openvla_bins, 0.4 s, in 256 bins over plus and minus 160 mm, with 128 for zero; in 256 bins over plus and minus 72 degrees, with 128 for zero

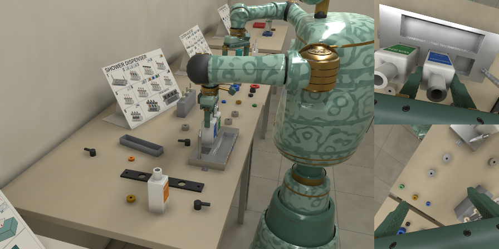R 217 -283 1578, -2 89 45, -83 24 -50, 110. L 88 -12 1384, 1 89 45, -31 43 -85, 49. Base. Camera 730, 0 -89 -45

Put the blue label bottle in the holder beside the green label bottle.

128 128 128 128 128 128 255 128 133 130 128 128 128 91 128 128 128
